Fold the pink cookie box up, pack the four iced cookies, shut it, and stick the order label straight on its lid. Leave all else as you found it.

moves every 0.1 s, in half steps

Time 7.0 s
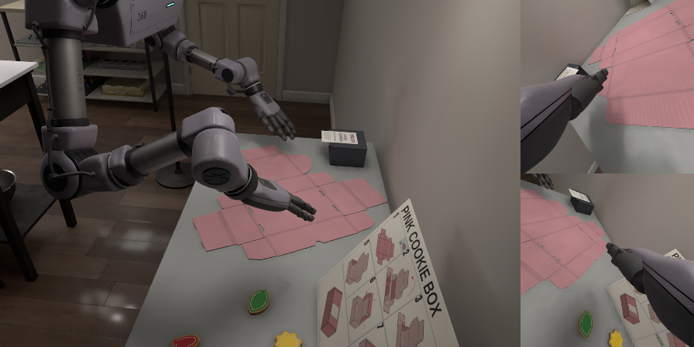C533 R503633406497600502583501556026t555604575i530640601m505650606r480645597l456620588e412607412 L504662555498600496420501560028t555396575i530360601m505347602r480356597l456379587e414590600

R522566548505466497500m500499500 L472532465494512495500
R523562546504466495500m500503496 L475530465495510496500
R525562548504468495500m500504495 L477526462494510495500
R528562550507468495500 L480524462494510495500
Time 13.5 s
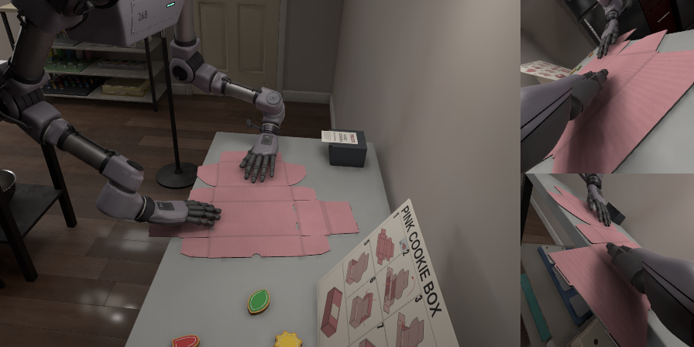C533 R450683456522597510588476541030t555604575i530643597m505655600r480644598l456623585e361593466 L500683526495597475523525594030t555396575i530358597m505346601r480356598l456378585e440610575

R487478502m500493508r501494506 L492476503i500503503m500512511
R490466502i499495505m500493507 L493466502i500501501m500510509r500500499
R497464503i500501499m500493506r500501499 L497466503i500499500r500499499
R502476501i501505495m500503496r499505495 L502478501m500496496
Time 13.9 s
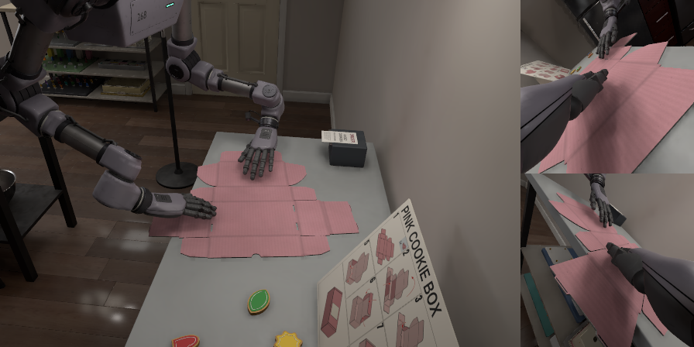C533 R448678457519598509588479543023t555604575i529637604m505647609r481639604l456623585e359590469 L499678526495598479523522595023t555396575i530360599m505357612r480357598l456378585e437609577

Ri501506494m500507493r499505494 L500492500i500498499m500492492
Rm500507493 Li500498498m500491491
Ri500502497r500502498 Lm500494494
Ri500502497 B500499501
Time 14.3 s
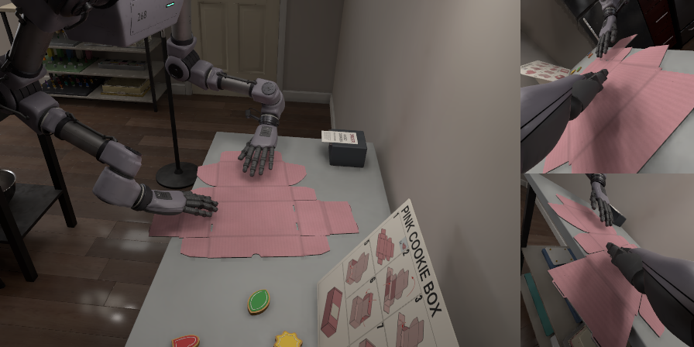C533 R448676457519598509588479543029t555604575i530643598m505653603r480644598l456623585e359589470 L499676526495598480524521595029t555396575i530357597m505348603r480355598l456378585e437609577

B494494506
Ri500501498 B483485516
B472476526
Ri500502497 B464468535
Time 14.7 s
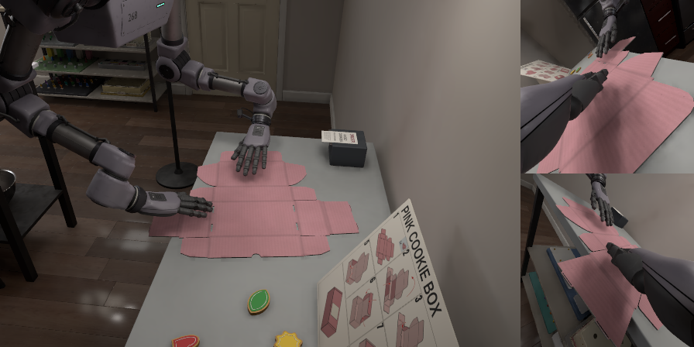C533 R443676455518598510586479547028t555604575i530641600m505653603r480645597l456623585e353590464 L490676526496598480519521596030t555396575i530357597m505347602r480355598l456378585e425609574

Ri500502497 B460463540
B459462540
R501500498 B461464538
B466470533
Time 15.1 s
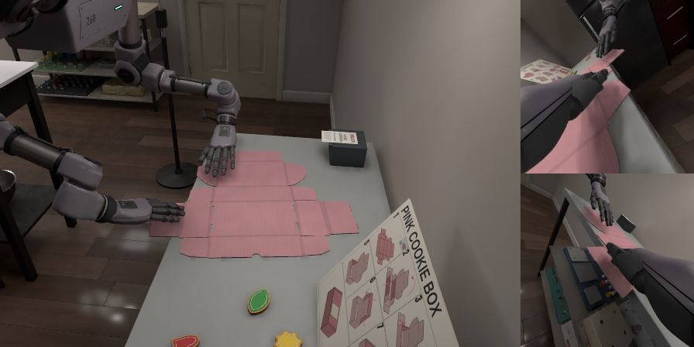C533 R426676447517598512580480557028t555604575i530641601m505653603r480645597l456623585e336589445 L465676524498598479508521597030t555396575i530357597m505347602r480355598l456378585e395609564

B475478524
B488489512
hold
hold
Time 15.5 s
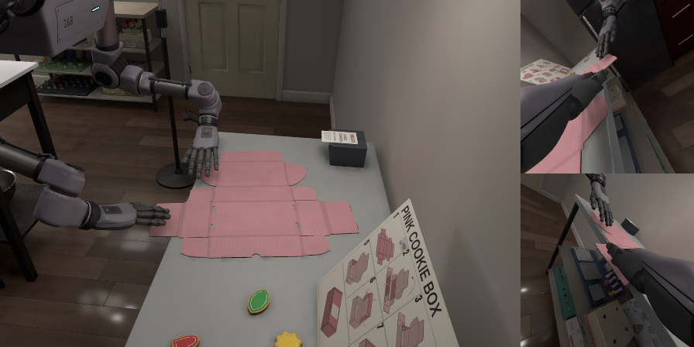C533 R420676443516598513577479560028t555604575i530640601m505653603r480645597l456623585e330589437 L455676522499598479503521598030t555396575i530357597m505347602r480355598l456378585e383609558

hold
hold
hold
hold
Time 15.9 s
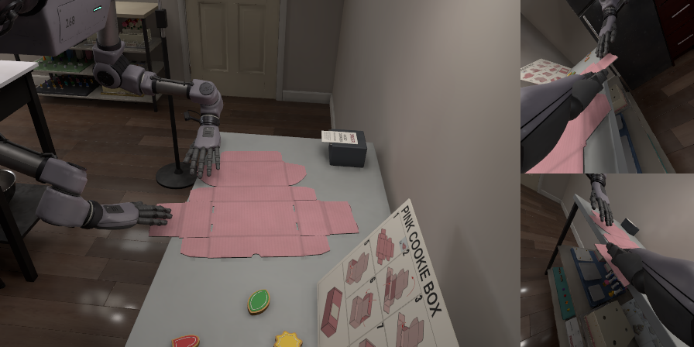C533 R421676444516598513577479560028t555604575i530640601m505653603r480645597l456623585e331590438 L456676522499598479503521598030t555396575i530357597m505347602r480355598l456378585e384609559

R497482497 L500482506
R494462495 L501462508
R491456495 L499454510
R493460496 L499460507
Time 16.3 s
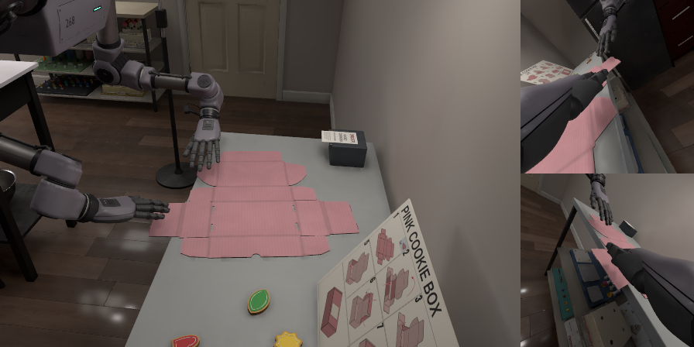C533 R419669443516598513577479560028t555604575i530640601m505653603r480645597l456623585e327586438 L456669524499598479503521598030t555396575i530357597m505347602r480355598l456378585e383607563

R497474497 L499476504
R498490499
hold
hold
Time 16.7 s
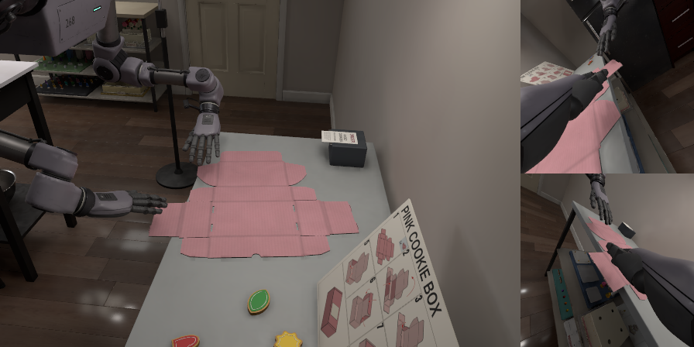C533 R419666442516598513577479560028t555604575i530640601m505653603r480645597l456623585e326585438 L456666524499598479503521598030t555396575i530357597m505347602r480355598l456378585e382606565

hold
hold
R502500501 L502500501
hold
L502500501
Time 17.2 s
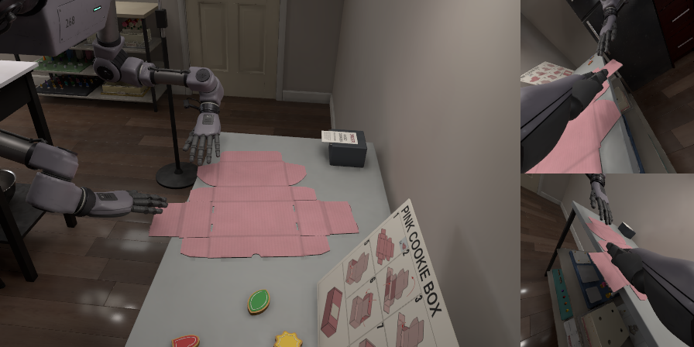C533 R419666442516598513577479560028t555604575i530640601m505653603r480645597l456623585e326585439 L456666524499598479503521598030t555396575i530357597m505347602r480355598l456378585e382606565

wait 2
Li500502502m500501501
Lt501505506i499509509m500521516r501509509l500502502
Lt497512513i498515514m500578521r505555524l505520515
Lt489518517i497526520m500607483r509598500l514565514
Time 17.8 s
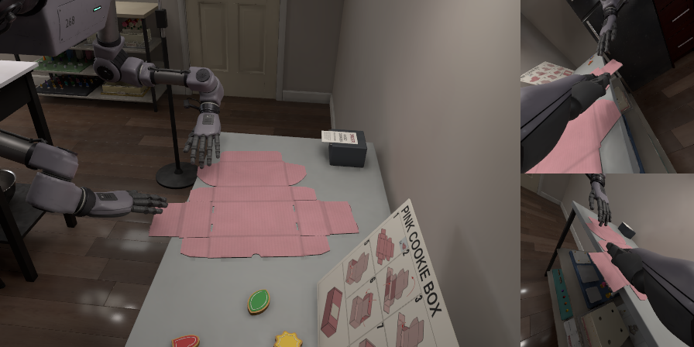C533 R419666442516598513577479560028t555604575i530641601m505653603r480645597l456623585e326585439 L456666524499598479503521598005t554404584i529368608m505400626r484390619l459391596e382606565

Lt480518514m500583445r507591456l517582479
Lt484514509m500535443r503550442l512560456
Lt490508503i499508504r500511463l504522460
Lt496505502m500500492
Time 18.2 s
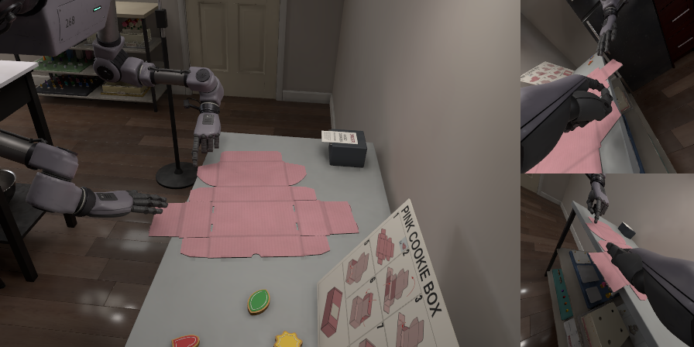C533 R419666442516598513577479560028t555604575i530641600m505653603r480645597l456623585e326585439 L456666524499598479503521598000t535420595i527387621m505460565r489463564l473465560e382606565

Lt497502501r500499494l500500495
Ri500501498m500499501 Lr500499495l500499495
Rt501495506i500497503m500474519r501490509l500499501 Lt499500500i500501500
Rt497488513i498487511m500419519r505450524l505478517 Lt499500499
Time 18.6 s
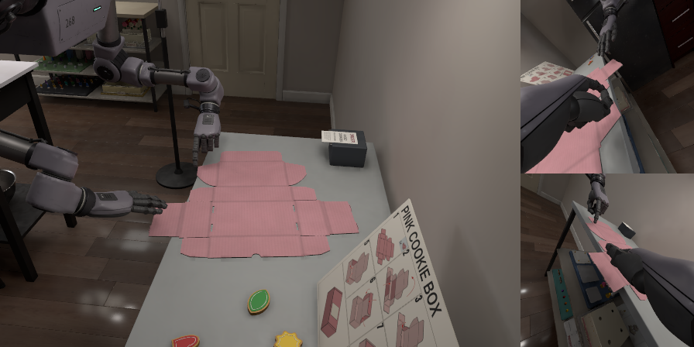C533 R419666442516598513577479560021t555601578i529637604m505637616r481638604l456621587e326585439 L456666524499598479503521598000t533422596i526390622m505460564r489463559l473464554e382606565

Rt489482517i498481514m500393480r509405503l514434514
Rt480482513i498481512m500420442r507407455l517417480 Lt500500499
Rt484486509i498486507m500467448r504446442l512440454
Rt490492503i499493502m500496477l504479457
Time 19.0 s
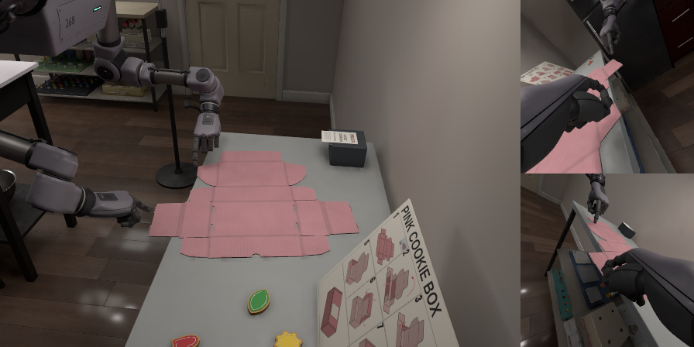C533 R419666442516598513577479560000t537581594i526610622m505539570r489537568l474535566e326585439 L456666524499598479503521598000t533422595i526390621m505460564r489463559l473464554e382606565

Rt496495502i500495501m500500493
Rt497498501i500497500m500501495r500501494l500501494
R524504497t498499500i500504498l500501498 L500500503502492501500
R562508490500500503500t499500500i501506497 L499502507506478502500
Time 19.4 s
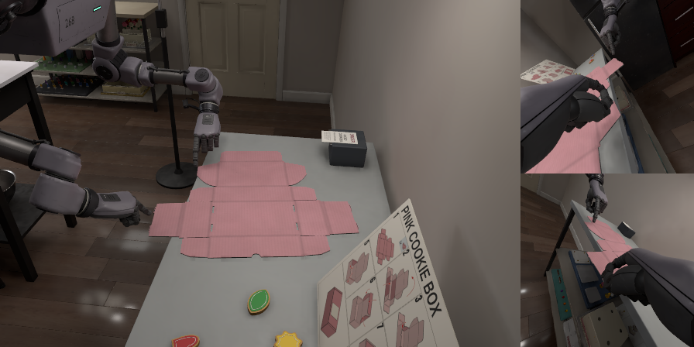C533 R422667442516598513577480560000t533578595i526605625m505540564r489538559l473536555e327586439 L456666525500598480499520598000t533422594i526390621m505460564r489463559l473464554e382606566

R592510484500502503500t499500499 L498502511507468504500
R599510482500504503500i501505497 L495502512507464504500
R598510484499504504500 L494500513507464504500
R600508485499504504500 L495500512506466505500
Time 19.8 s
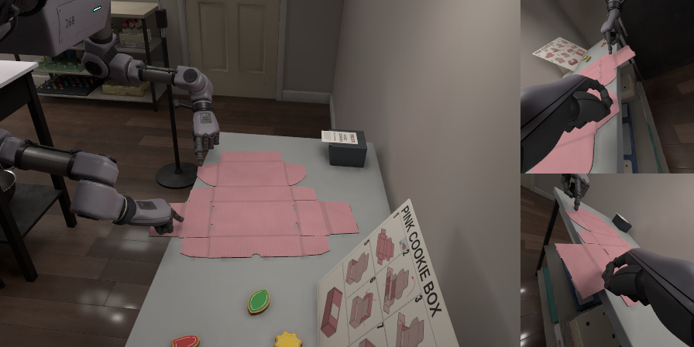C533 R444669438513598512579482558000t532578594i526606624m505540564r489538559l473536555e344600437 L455666528501599486472514595000t533422594i526390621m505460564r489463559l473464554e374603567

R601506486499504504500 L498502511505466504500
R600504488499504504500 L498502511506466502500
R601502489497504503500 L494502513507466504500
R598500490497504503500 L497502513506468502500
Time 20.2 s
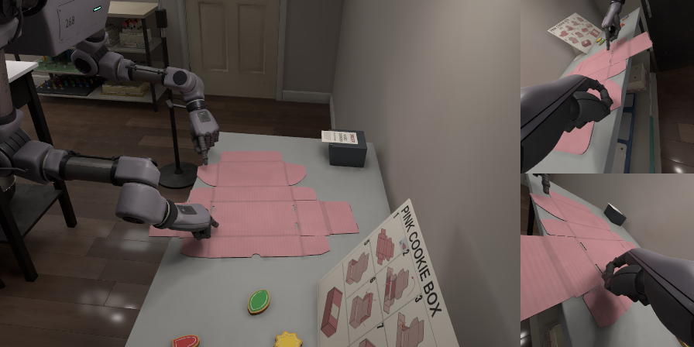C533 R466670436511599511581485556000t532578594i526606624m505540564r489538559l473536555e364609436 L454667531501600490449509585000t533422594i526390621m505460564r489463559l473464554e367601565

R598498490496504505500 L497502513506468502500
R601498489496504505500 L497502513505466504500
R602496492496504505500 L498502511505468504500
R600494494496504505500 L498502511506470502500
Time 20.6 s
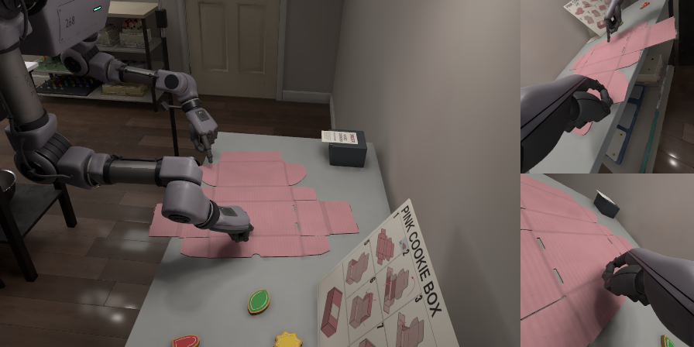C533 R488670434507599509583489554000t532578594i526606624m505540564r489538559l473536555e386613435 L454667534500600494429504570000t533422594i526390621m505460564r489463559l473464554e361600561

R600494494496504505500 L497500513504470501500
R600494494495504503500 L497500513504470501500
R599494495495504503500 L497502513504472501500
R599494495493502505500 L497502510504472501500
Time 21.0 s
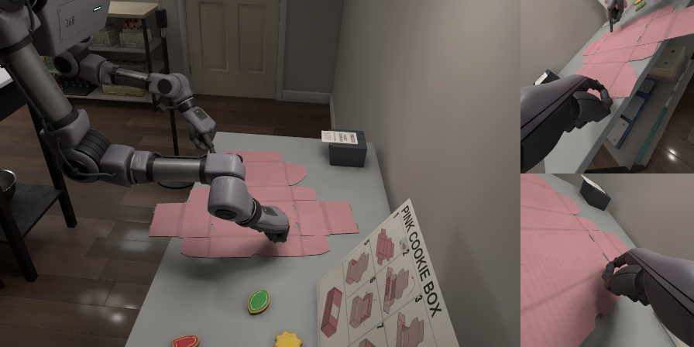C533 R510669433503600505585494552000t532578594i526606624m505540564r489538559l473536555e409611434 L453667537500600497415502553000t533422594i526390621m505460564r489463559l473464554e356599555

R602494495493502505500 L498502511506472500500
R603494499495504503500 L498500511503472500500
R591494499495504503500 L497500510503476500500
R571496500496502502500 L497500510503480500500
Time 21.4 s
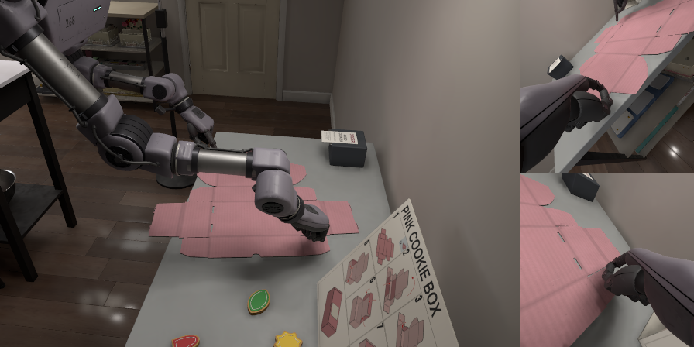C533 R531667433500600501586499551000t532578594i526606624m505540564r489538559l473536555e432601432 L452667539500600499406501535000t533422594i526390621m505460564r489463559l473464554e353598549

R545498499497502500500 L499500504503486500500
R518500500
hold
hold
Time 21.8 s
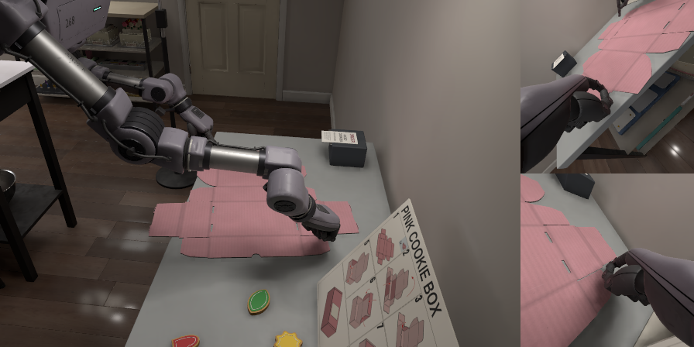C533 R535667432500600501587500550000t532578594i526606624m505540564r489538559l473536555e439597431 L452667540500600500405500531000t533422594i526390621m505460564r489463559l473464554e352598546

L500500500
R502506501 L500508500
R503516503 L501522498
R503520503 L501526498
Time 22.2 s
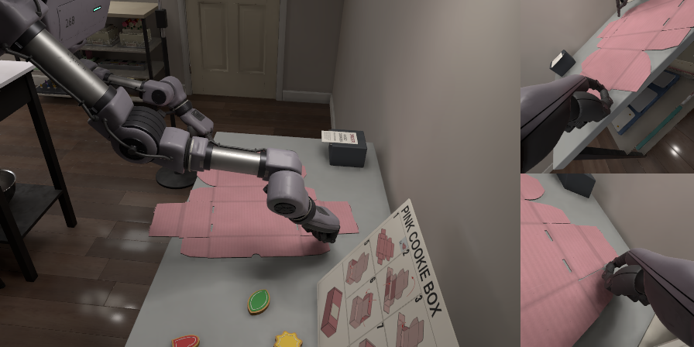C533 R535670433500600501587500550000t532578594i526606624m505540564r489538559l473536555e440596431 L453670540500600500405500531000t533422594i526390621m505460564r489463559l473464554e353598546

R501518498 L501520498
R500512500 L500512500
R500506500 L500506500
Ri500504497
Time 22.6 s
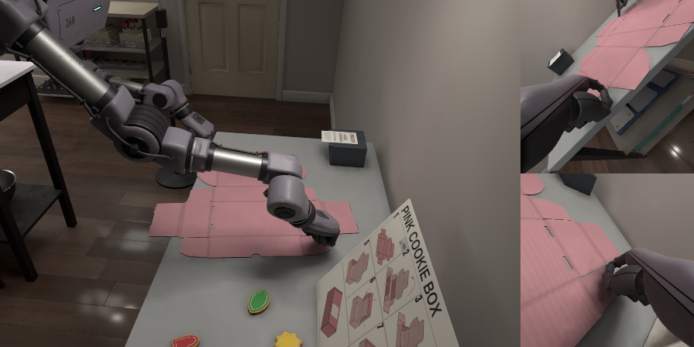C533 R535672433500600501587499550000t532578594i526606624m505540564r489538559l473536555e441595431 L453672539501600500405501531000t533422594i526390621m505460564r489463559l473464554e354599545

Ri501504497
Ri501505496
R492500491 L512502508
R478500473i500504496 L535502517
R469500463i500501499 L553502521
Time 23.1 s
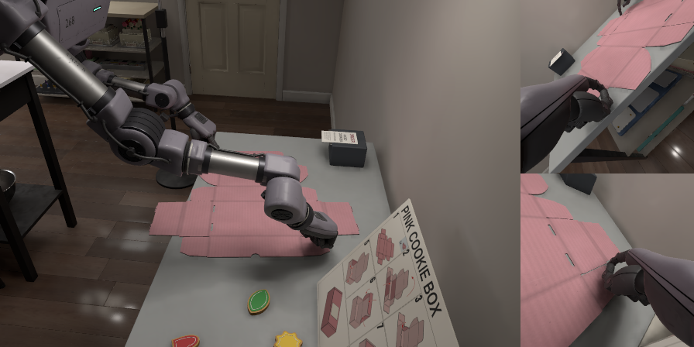C533 R533672430500600501587500550000t532578594i527611620m505540564r489538559l473536555e439597430 L456672541501600500405501531000t533422594i526390621m505460564r489463559l473464554e356600548

R464500459 L559502524
R462500462i500498501 L556502521
R455502464i500499501 L555502518
R449502464499500502500 L555500516
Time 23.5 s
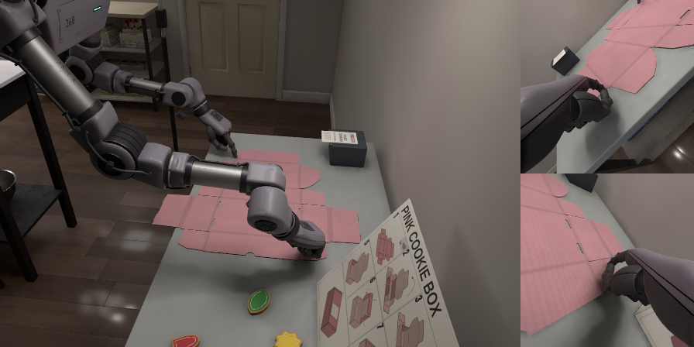C533 R525672422500600500587499550000t532578594i527611621m505540564r489538559l473536555e429603425 L468672546501600500405501532000t533422594i526390621m505460564r489463559l473464554e367604554

R446500467i500499501 L554500514
R445502472 L551502512
R443502477i500498501 L544502506
R442502479 L541502504
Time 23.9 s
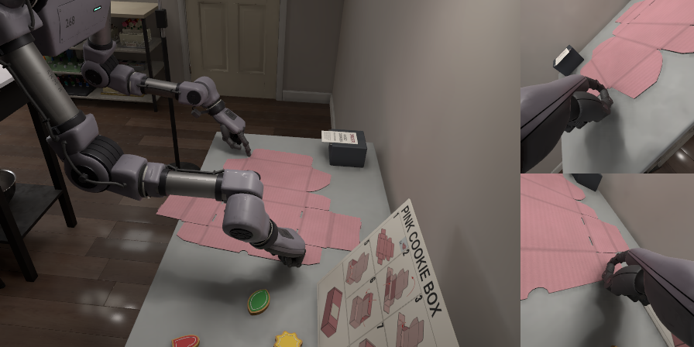C533 R513671415500600500587500550000t532578594i527611621m505540564r489538559l473536555e417609422 L479672548501600500405501531000t533422594i526390621m505460564r489463559l473464554e377608556

R442502482i500498501 L539502504
R442502485i500498501 L536502501
R440502490 L531502498
R438502492 L528502495
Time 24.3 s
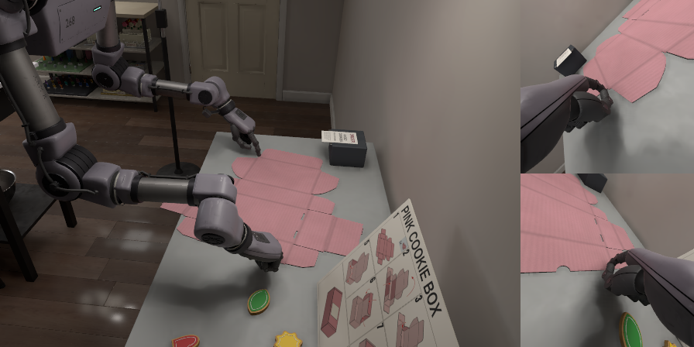C533 R500671412500600500587500550000t532578594i527611621m505540564r489538559l473536555e403612419 L487672548501600500405501531000t533422594i526390621m505460564r489463559l473464554e385610556

R438502492 L528502495i500499500
R440502493i500499500 L526502494
R440502496 L523502491
R439502498 L523502488
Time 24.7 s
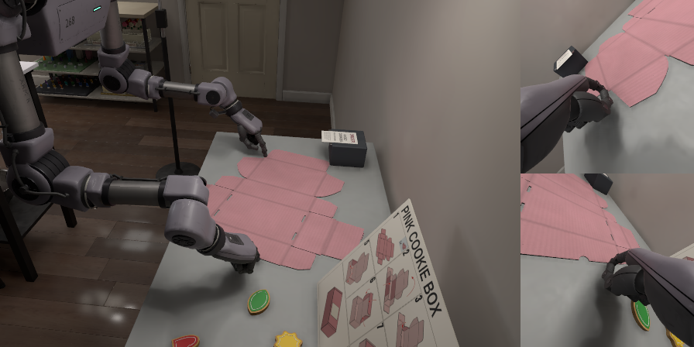C533 R488671411500600500587500550000t532578594i526610622m505540564r489538559l473536555e390613417 L492672547501600500405501532000t533422594i526392622m505460564r489463559l473464554e390611554

R440500499 L526504488i500497499
R443498502 L529506485i501491497
R442500500 L530510483502498504500i502486495
R443500502 L533512480
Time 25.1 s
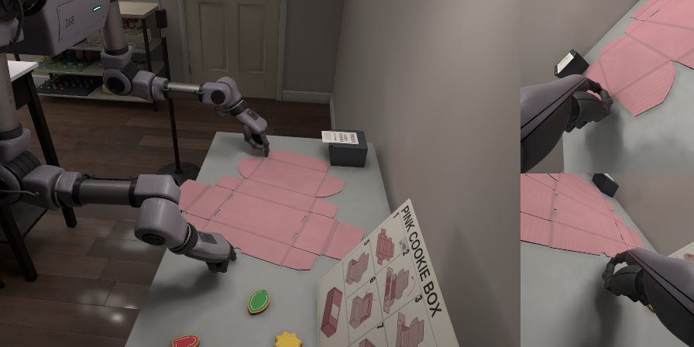C533 R472672412500600500587500550000t532578594i526610621m505540564r489538559l473536555e376612416 L497671545502600499405502532000t533422594i525409626m505460564r489463559l473464554e394612551

R445498503 L538512474i503474493
R445498508 L543512468i503469492
R445498508 L546512465i504466491
R452498509 L547508467i503475490
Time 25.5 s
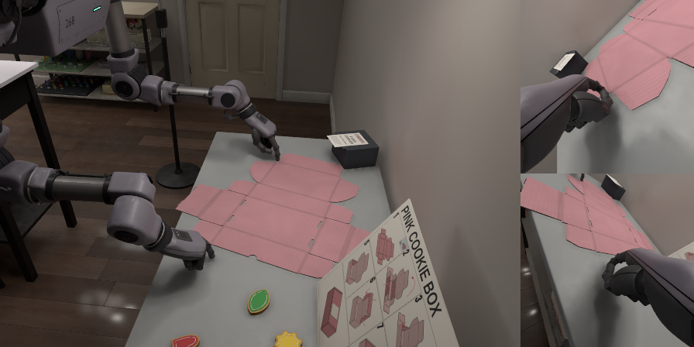C533 R460672413500600500587500550000t532578594i526610621m505540564r489538559l473536555e363609417 L505672540501600499405502532000t533422594i526396623m505460564r489463559l473464554e402613545

R468500510 L550506469i502481492
R485500511 L558504466i502483492
R490498512 L565504464i502482491
R490498512 L562500464i501493496
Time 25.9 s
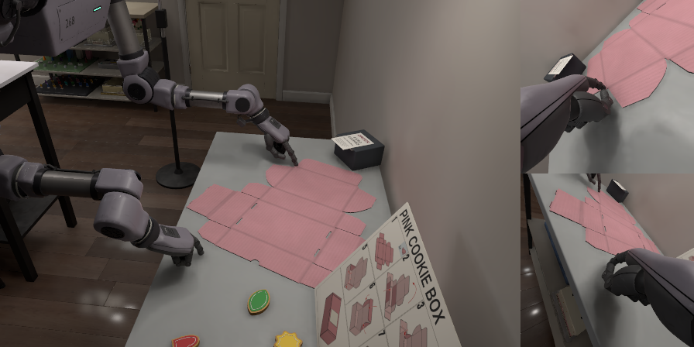C533 R454672416500600500587500550000t532578594i526610621m505540564r489538559l473536555e357608420 L514673534501600499405501531000t533422594i527380617m505460564r489463559l473464554e414612538

R488502514 L552500470502498501500i499506503
R497502513 L550500469500494500500i499510505
R509500511 L553498469500490500500i499505503
R516500511 L551500468502488501500i499505502
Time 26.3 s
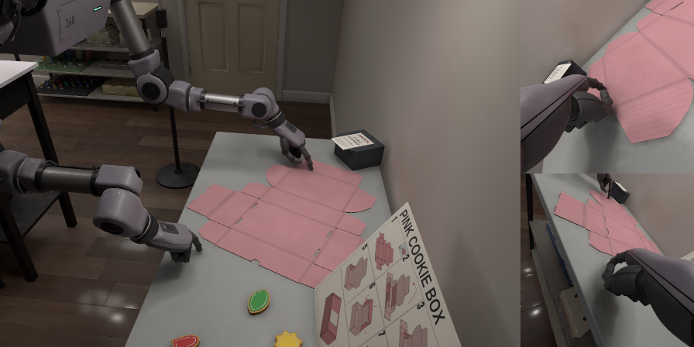C533 R453672419500600500587500550000t532578594i526610621m505540564r489538559l473536555e357608423 L528672527500600499404500527000t533422594i527385619m505460564r489463559l473464554e426609531

R518500510 L550502469502486501500i499506502
R518500510 L551502468500486500500i499507503
R518500510 L550504466502488501500i499505502
R519500511 L550506466502488501500i500504502
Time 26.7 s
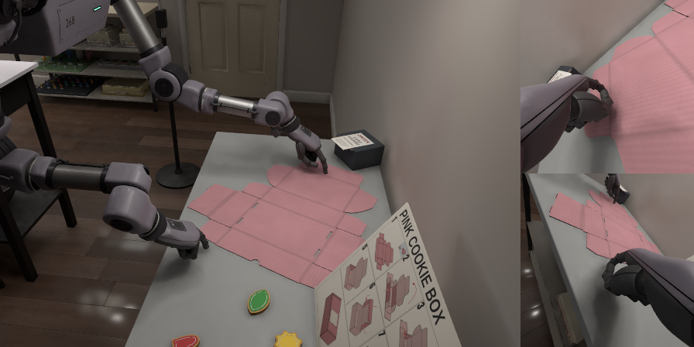C533 R457672421500600500587500550000t532578594i526610621m505540564r489538559l473536555e361609427 L539672520501600499402501518000t533422594i526390621m505460564r489463559l473464554e437604525

R518500510 L549508468502486501500
R512500508 L536508473500490503500
L513508488500496503500i500501500
R500500500
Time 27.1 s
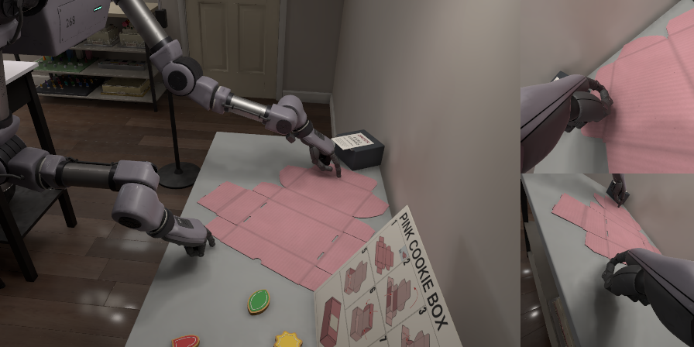C533 R460672423500600500587500550000t532578594i526610621m505540564r489538559l473536555e364610429 L548671515501600499401501511000t533422594i526393622m505460564r489463559l473464554e447599521

Li500499500
hold
R498496499 L497502500
R498488499 L497496500
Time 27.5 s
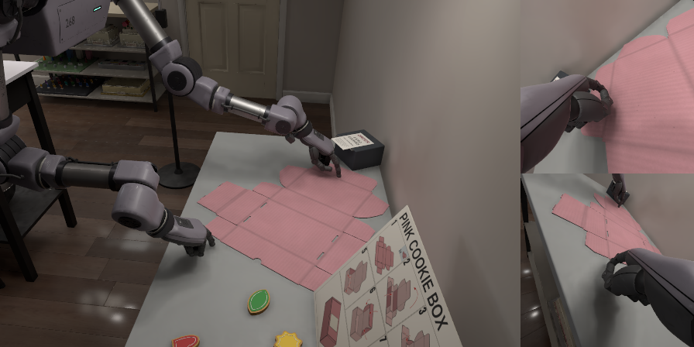C533 R460671423500600500587500550000t532578594i526610621m505540564r489538559l473536555e364610429 L548672515501600499401502511000t533422594i526391622m505460564r489463559l473464554e446599521

R498478499 L497484500i500499500
R500470500 L497470500
R500472500 L476472506500502500500i500499499
R500486500 L437494515497508497500
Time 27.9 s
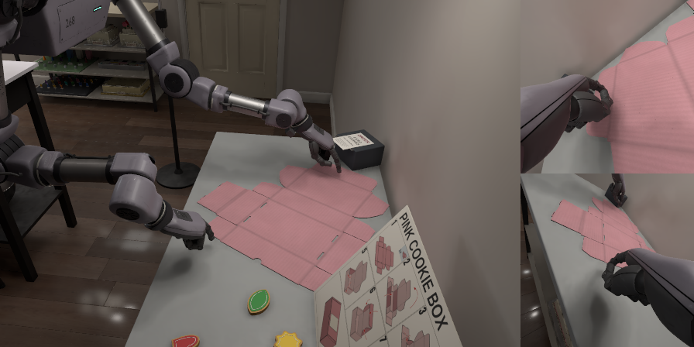C533 R460666423500600500587500550000t532578594i526610621m505540564r489538559l473536555e364610430 L546666515501600500401501511000t533422594i526390622m505460564r489463558l473464554e443601521

L405508522495512496500
L398508523495512493500
L402504519495512493500
L401504518498512493500
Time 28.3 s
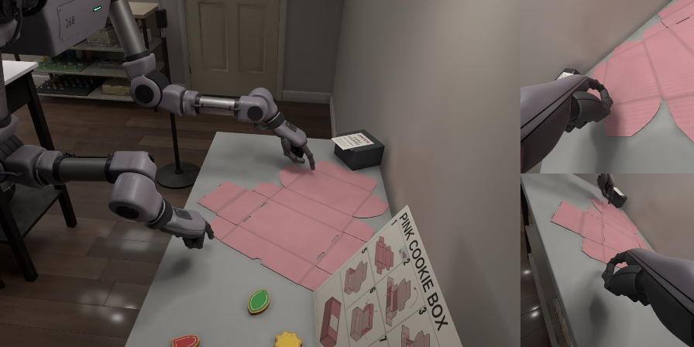C533 R460665423500600500587500550000t532578594i526610621m505540564r489538559l473536555e364610430 L525667519505600496402506520000t533422594i526390621m505460564r489463558l473464554e419611525

L400502515498510493500
L400502512497510492500
L424500509498508493500
L464500506498504496500
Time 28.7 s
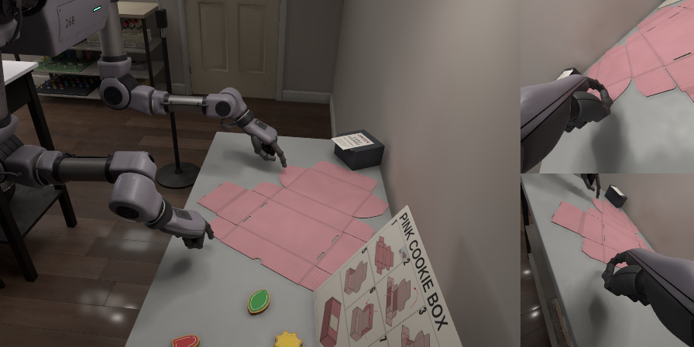C533 R460665423500600500587500550000t532578594i526610621m505540564r489538559l473536555e364610430 L504668522511599495404512527000t533422594i526390621m505460564r489463558l473464554e397613528

hold
hold
hold
B502504495
